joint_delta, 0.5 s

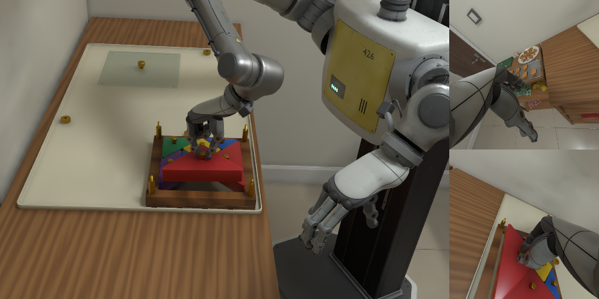R joints 111 30 -96 105 -99 91 -40, 521 0 115, 4 5 -100, 74 -68 0, 1, tips 16 38 134, 17 62 136, 7 48 68, -11 46 60. L joints 50 121 -44 141 84 -49 53, 472 423 234, 0 0 -100, -100 0 0, 104, tips 9 10 133, 25 -112 135, 6 -113 135, -11 -113 131. Torso joints 628. Base. Camera 943 894 810, -39 -72 -57, -90 43 6

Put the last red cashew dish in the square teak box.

R490494491513476493529499t500513495i502487495m500500500r500500500 B500500500
